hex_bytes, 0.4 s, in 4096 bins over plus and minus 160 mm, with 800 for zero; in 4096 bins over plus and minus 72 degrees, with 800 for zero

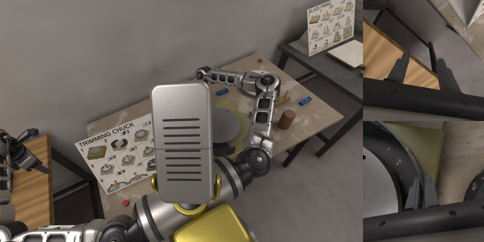R -23 776 628, -28 91 -30, -72 1 69, 6. L -632 644 294, 0 100 0, 82 0 -57, 48. Base. Camera 895, -10 80 59, 99 12 0

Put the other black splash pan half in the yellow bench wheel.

8028027F37FC7FE7FDCCD800800800800800800904800800800
